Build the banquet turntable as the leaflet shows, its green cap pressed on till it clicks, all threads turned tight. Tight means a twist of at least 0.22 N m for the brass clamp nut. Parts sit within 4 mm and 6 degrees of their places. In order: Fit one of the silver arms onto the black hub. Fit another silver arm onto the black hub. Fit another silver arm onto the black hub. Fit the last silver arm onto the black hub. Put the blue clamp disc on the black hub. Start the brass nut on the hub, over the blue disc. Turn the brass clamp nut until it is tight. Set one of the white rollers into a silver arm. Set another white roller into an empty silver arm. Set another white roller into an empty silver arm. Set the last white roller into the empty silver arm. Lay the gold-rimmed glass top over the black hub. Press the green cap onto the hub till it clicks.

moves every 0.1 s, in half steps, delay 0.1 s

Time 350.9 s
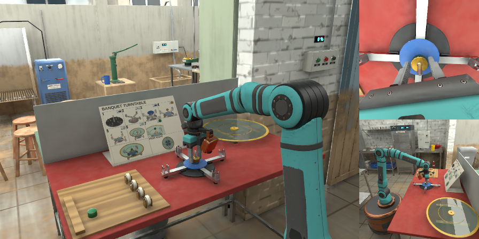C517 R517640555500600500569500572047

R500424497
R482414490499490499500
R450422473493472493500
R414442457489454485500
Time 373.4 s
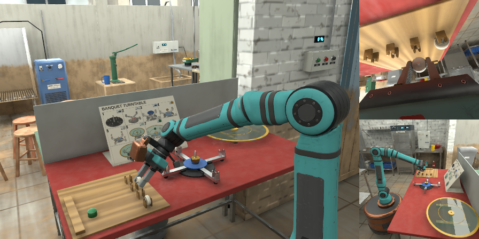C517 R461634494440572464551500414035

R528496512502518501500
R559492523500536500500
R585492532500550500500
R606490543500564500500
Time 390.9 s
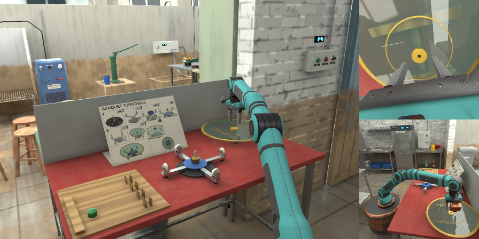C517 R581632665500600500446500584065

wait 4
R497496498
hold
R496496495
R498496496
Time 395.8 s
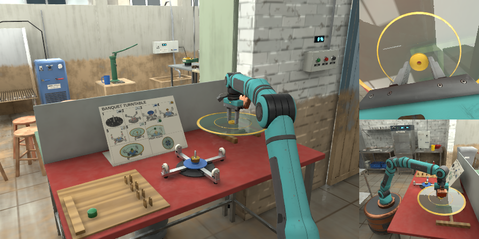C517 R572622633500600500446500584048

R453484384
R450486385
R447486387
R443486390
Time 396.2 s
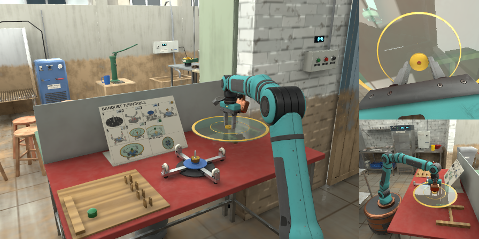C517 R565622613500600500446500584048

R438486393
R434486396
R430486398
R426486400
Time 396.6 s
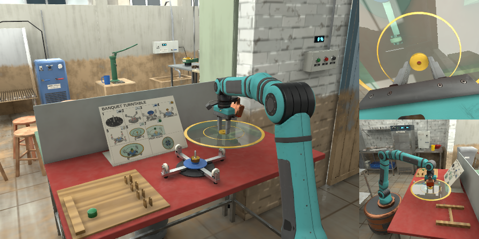C517 R554622594500600500446500584048

R422486403
R420486406
R418486409
R417486411501498503500
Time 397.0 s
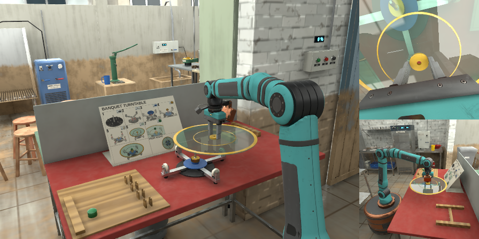C517 R540622577500600500446500584048

R414488412
R414488416
R417496423
R428504435
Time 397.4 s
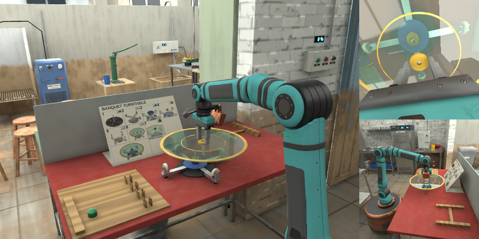C517 R525622562499600501446499584048

R453510455
R476508478
R494502494
hold
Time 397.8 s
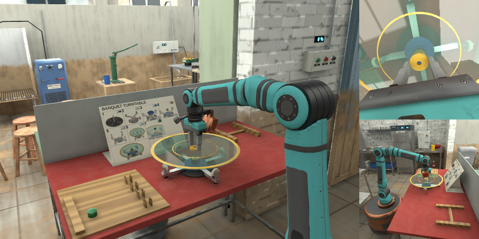C517 R517625555499600500445499584048

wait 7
R503488499
hold
hold
hold
hold
hold
R503492499
R503498499
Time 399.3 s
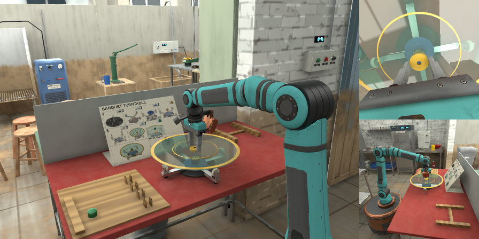C517 R517626555499600500445499584048

R503504499
R501506498
R501508498
R501508498
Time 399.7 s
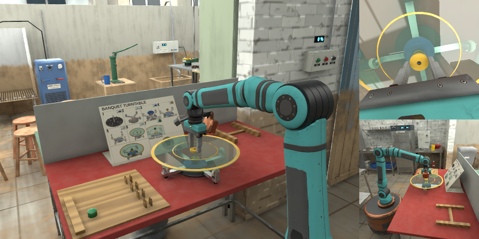C517 R518628555499600500445499584048

R503510499
R504508498
R501504498
R501500498
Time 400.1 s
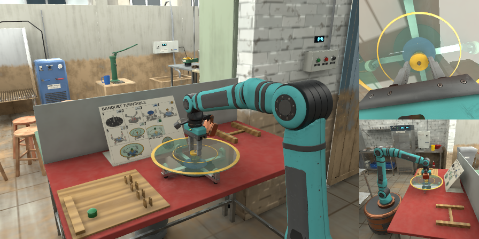C517 R518632555499600500445499584048

hold
hold
hold
R501500498500500500512
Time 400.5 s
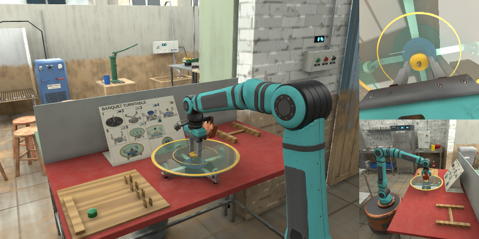C517 R518633555499600500445500584048

hold
hold
hold
R501492498
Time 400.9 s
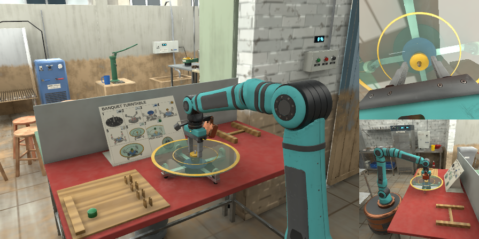C517 R518633555500600500445500584060

R501474498
R490460486502492497500
R468452465507478493500
R438462437511458488487
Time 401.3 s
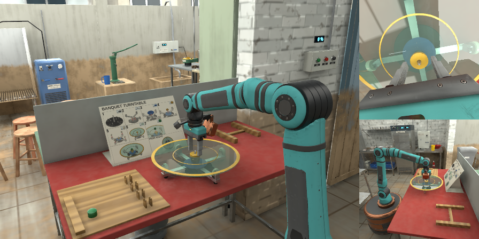C517 R517630555500600500445500583060

R416480415516442484500
R401496403518432484500
R393506398521428484500
R392506397523428487500
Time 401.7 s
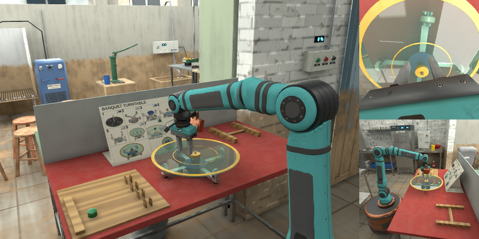C517 R504626542507599510422499563047

R388506398524428489500
R388506399525428492500
R386506397526426497500
R386506396527426500500
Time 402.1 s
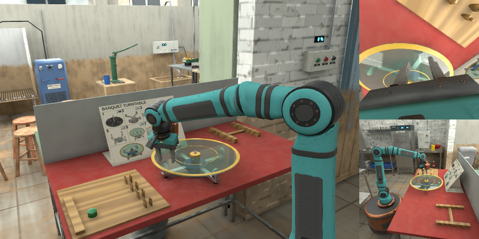C517 R484627525507596527403500524047

R384506396527426503500
R383506395526428506500
R380504393525428509500
R380504393524428511500
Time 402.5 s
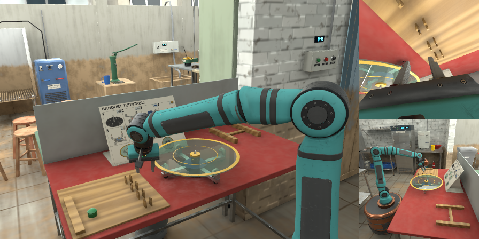C517 R464628507492590543402501479047

R378504390523426514500
R379504390520426518500
R378504388518426520500
R387506394517432521500
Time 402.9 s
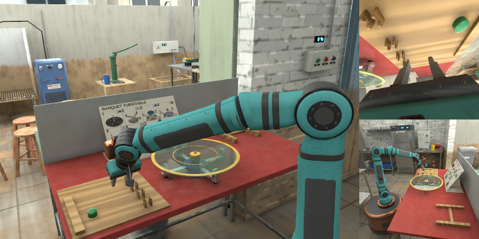C517 R443630488466582546420501440047

R400514405515440519500
R426518429509454516500
R459520460
R485514483499488505500
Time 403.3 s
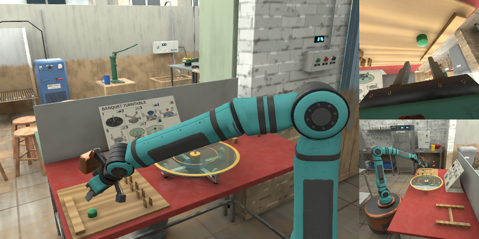C517 R424632471443573537448502415047

hold
hold
R503498501
hold
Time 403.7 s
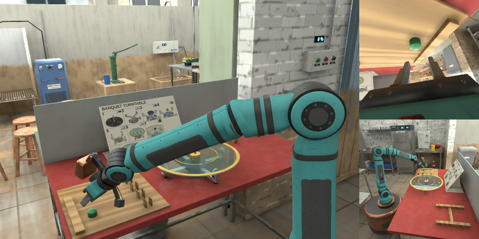C517 R422634469439572533452500412047

hold
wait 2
R502510499
R502526499
R504548498
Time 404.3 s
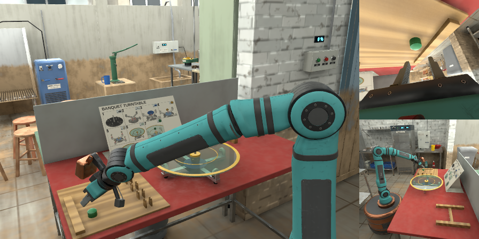C517 R422635469439572533452500412047

R504560498
R504554498
R504540498
R502518499
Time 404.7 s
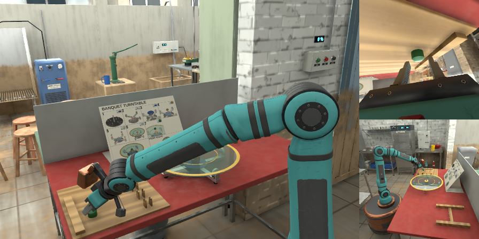C517 R422644469439572533452500412047

hold
hold
R502496499500500500470
hold
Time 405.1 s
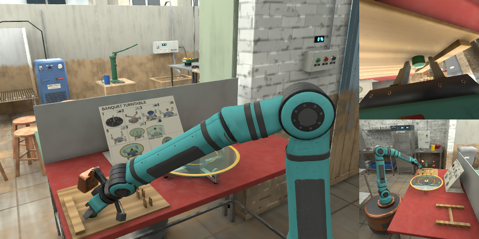C517 R422647469439572533452500412047

hold
hold
hold
R504486498
R504474498
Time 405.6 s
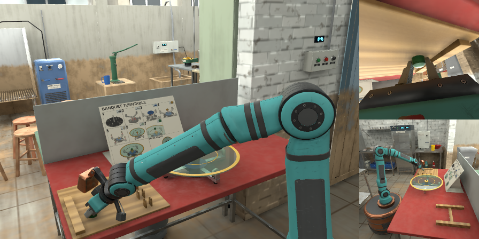C517 R422647469439572533452500412031

R504452498
R502438499
R502438499
R502450499
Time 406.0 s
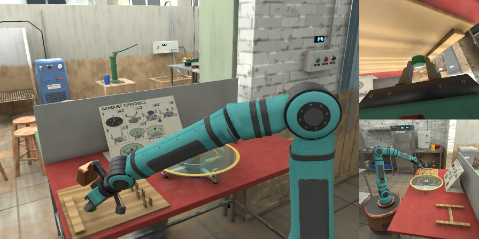C517 R422639469439572533452500412031

R502470499
hold
hold
hold
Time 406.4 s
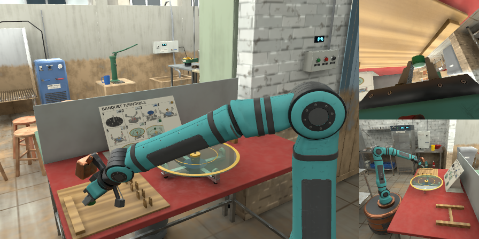C517 R422634469439572533452500412031

R515496510501502502500
R528492523501504502500
R554488548501510502500
R576486568500514500500
R596484588502516499500
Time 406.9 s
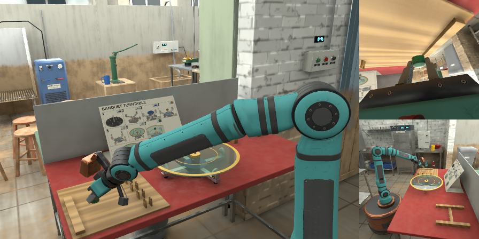C517 R426634473439572534450500413031

R607482597502518499500
R609480601502520499500
R612482603502520499500
R612480602500520500500
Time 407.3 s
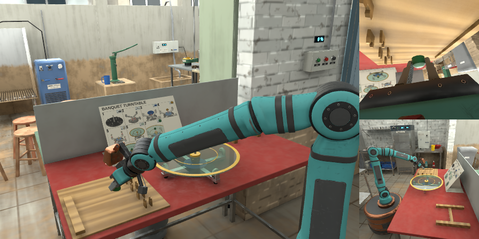C517 R443631489443572541442500419031

R613480602502520499500
R613480602502520499500
R612480604502520499500
R612480603500520500500
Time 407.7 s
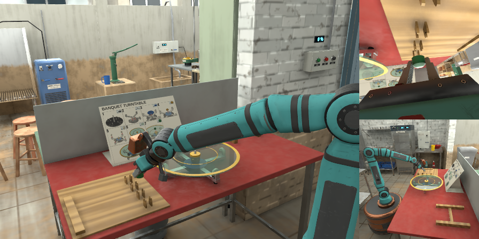C517 R463628507448572547433500426031

R614480602500520500500
R614482601501520499500
R614482601501520499500
R613482602501520498500
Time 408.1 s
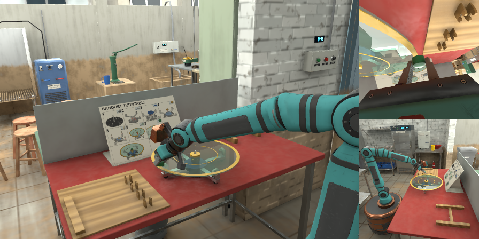C517 R482625525454572552425499434031

R612482603501520498500
R612480603501522498500
R611482602503520500500
R599490588503518499500
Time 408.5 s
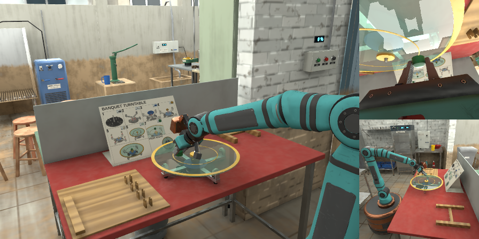C517 R501623542460572557418500443031

R582502572503514499500
R552510546501510498500
R526514522
R508510507
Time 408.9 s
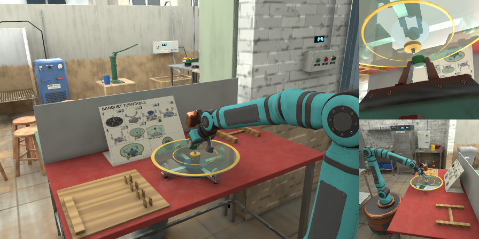C517 R516623556465571561413500451031

hold
hold
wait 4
R501502498
R499508497
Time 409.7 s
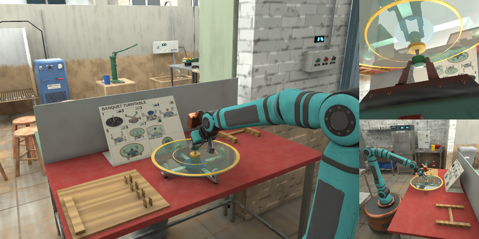C517 R517624557466572561412500452031

R499516497
R501520498
R501522498
R501520498
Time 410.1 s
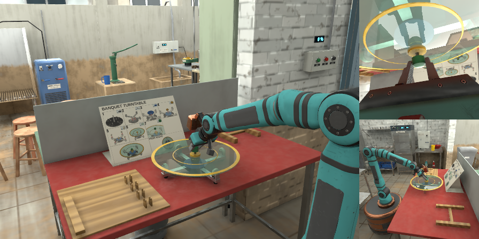C517 R517627557466572561412500452031

R501518498
R500516500
R500520500
R500522500
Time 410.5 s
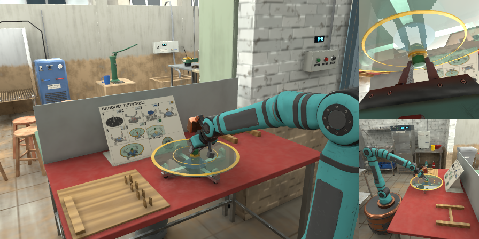C517 R517629557466571562412500452031

R500514500
R500504500
R501498498
R501492498
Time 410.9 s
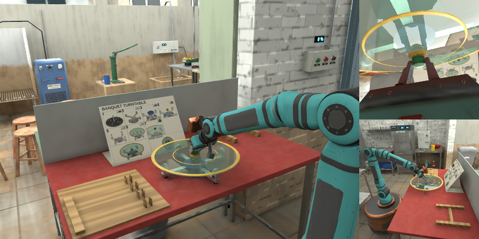C517 R517629557466571562413500452031

hold
R501492498500500500500
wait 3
R501494498
R501496498502500501519
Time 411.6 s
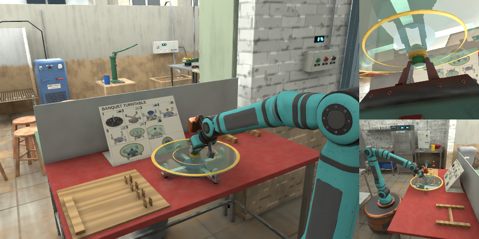C517 R517629557466572561413500452031

hold
hold
hold
R501496498
R501484498
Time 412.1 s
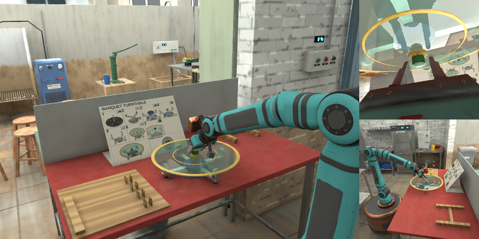C517 R517629557466571562413500452050

R502466497
R506436490498500499500
R512408479495500497500
R520388463491500495500
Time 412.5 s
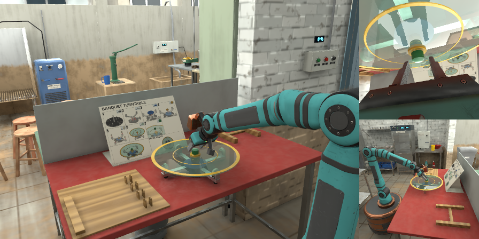C517 R517624557466571561413500452050

R527380451490500494500
R528390449490500494500
R525408455490500494500
R517438470
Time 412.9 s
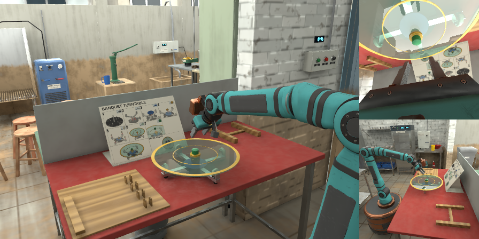C517 R521605549468576557413500452050

R510464483
R504484493498500499500
R502494497
hold
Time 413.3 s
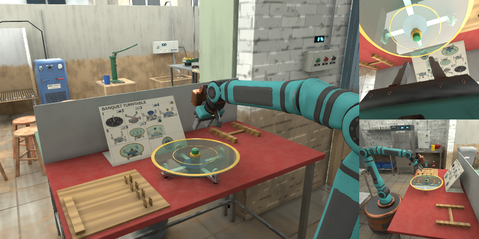C517 R523597545470578555413500451050

hold
hold
hold
hold
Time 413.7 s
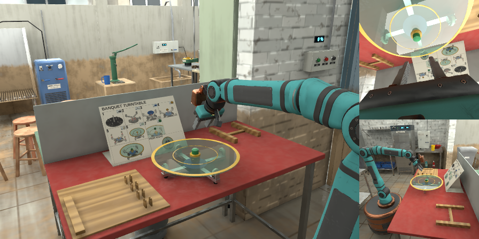C517 R523596545470578554413500451050

hold
hold
hold
hold
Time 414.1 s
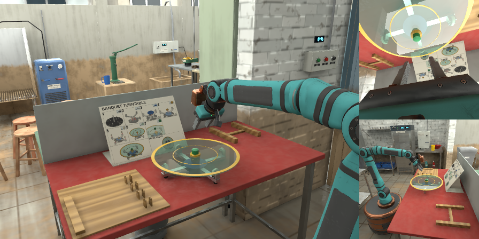C517 R523597545470578554413500451050

done
